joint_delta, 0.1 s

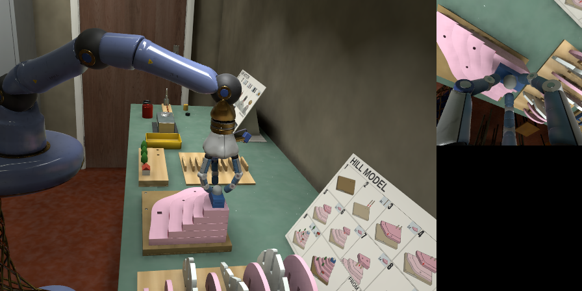R joints 39 56 25 54 -21 73 71, 601 -292 169, 1 0 -100, 0 -100 0, 37, tips 0 -26 146, 23 13 147, -23 13 146. Torso joints 596. Base. Camera 389 -1132 617, 22 90 -36, 98 -20 9

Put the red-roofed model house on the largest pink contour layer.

R513438509581506459499509t500494500i505503500m495503500
